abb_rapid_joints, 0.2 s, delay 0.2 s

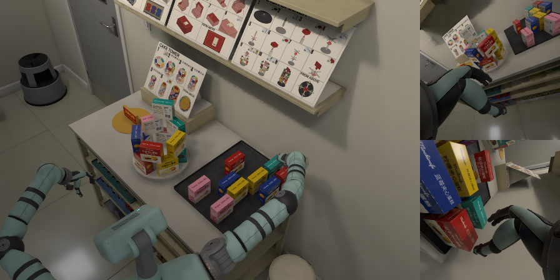R joints 60 102 -82 50 165 -38 -81, 460 -785 154, 17 -52 -84, 95 30 0, 60, tips 13 3 105, 18 76 106, 3 76 106. L joints 99 55 -70 74 134 -74 13, 613 108 256, -14 -12 -98, -65 76 0, 61, tips 12 -3 104, 18 -76 105, 3 -76 105. Torso joints 201. Base. Camera -433 45 1417, 65 -31 -69, -42 -91 1
T_ROB_R: MoveAbsJ [60.5,101.5,-82.4,49.6,165.2,-38.5,-81.2], vmax, fine, tool0;
T_ROB_R: g_MoveTo 60.4;
T_ROB_R: Set_thumb [12.6,3.0,104.6];
T_ROB_R: Set_index [18.0,75.8,105.7];
T_ROB_R: Set_middle [3.2,76.1,105.6];
T_ROB_L: MoveAbsJ [99.3,55.3,-69.6,73.6,133.6,-74.4,13.2], vmax, fine, tool0;
T_ROB_L: g_MoveTo 60.6;
T_ROB_L: Set_thumb [12.3,-2.6,104.2];
T_ROB_L: Set_index [18.1,-75.7,104.9];
T_ROB_L: Set_middle [2.9,-75.9,105.0];
Set_torso [201.4];
Set_base [0.0,0.0,0.0];

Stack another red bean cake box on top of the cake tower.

T_ROB_R: MoveAbsJ [51.2,99.0,-71.1,45.1,165.4,-41.3,-83.8], vmax, fine, tool0;
T_ROB_R: g_MoveTo 60.8;
T_ROB_R: Set_thumb [12.6,2.3,104.6];
T_ROB_R: Set_index [18.0,76.0,105.7];
T_ROB_R: Set_middle [3.3,76.2,105.7];
T_ROB_L: MoveAbsJ [99.3,55.2,-69.5,73.6,133.6,-74.4,13.1], vmax, fine, tool0;
T_ROB_L: g_MoveTo 60.8;
T_ROB_L: Set_thumb [12.4,-1.8,104.0];
T_ROB_L: Set_index [18.1,-76.1,104.9];
T_ROB_L: Set_middle [3.0,-76.3,105.0];
Set_base [-0.2,-0.1,0.0];
